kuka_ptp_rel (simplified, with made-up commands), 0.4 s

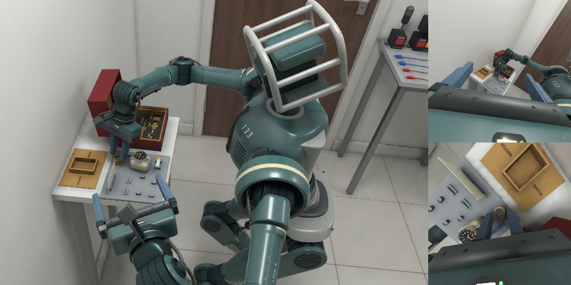R joints 81 18 -71 90 -101 91 7, 493 2 45, 12 22 -97, 88 -47 0, 32. L joints 11 73 43 98 -39 84 -27, 351 383 347, 46 -88 -13, -88 -47 10, 110. Torso joints 251. Base. Camera 204 858 946, 0 -73 -68, -99 -9 9

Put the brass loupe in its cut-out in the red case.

R: PTP_REL {A1 -0.23, A2 -1.22, A3 -0.87, A4 -1.73, A5 -0.33, A6 0.19, A7 -0.17}
L: PTP_REL {A1 -0.01, A2 -0.04, A3 0.03, A4 -0.04, A5 -0.01, A6 0.05, A7 -0.02}
